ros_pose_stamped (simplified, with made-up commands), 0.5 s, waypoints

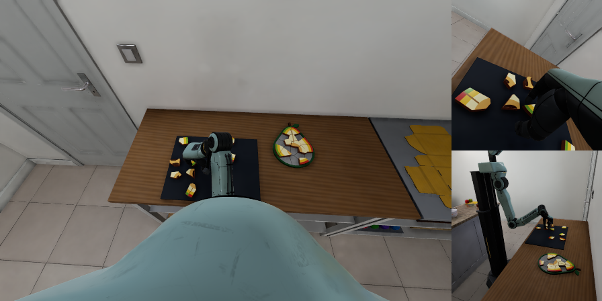R 483 169 909, 0 -1 -100, 34 94 -1, 28, tips 19 23 148, 20 89 150, 8 52 89, -13 49 79. Base. Camera 100 5 1632, 55 4 -83, 7 -100 0
pose: {position: {x: 0.4833, y: 0.1689, z: 0.9085}, orientation: {x: 0.170, y: 0.985, z: -0.003, w: 0.003}}
gripper: {position: 0.0281}
thumb: {thumb_x: 0.0192, thumb_y: 0.0232, thumb_z: 0.1485}
index: {index_x: 0.0195, index_y: 0.0887, index_z: 0.1502}
middle: {middle_x: 0.0083, middle_y: 0.0521, middle_z: 0.0889}
ring: {ring_x: -0.0133, ring_y: 0.0486, ring_z: 0.0794}
base: {forward: 0.0000, left: 0.0000, turn_left: 0.000}

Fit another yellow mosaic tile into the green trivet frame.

pose: {position: {x: 0.4708, y: 0.1991, z: 0.8988}, orientation: {x: 0.134, y: 0.991, z: 0.000, w: 0.000}}
gripper: {position: 0.0280}
thumb: {thumb_x: 0.0193, thumb_y: 0.0233, thumb_z: 0.1485}
index: {index_x: 0.0191, index_y: 0.0886, index_z: 0.1501}
middle: {middle_x: 0.0083, middle_y: 0.0520, middle_z: 0.0889}
ring: {ring_x: -0.0133, ring_y: 0.0485, ring_z: 0.0789}
base: {forward: 0.0001, left: 0.0000, turn_left: 0.000}
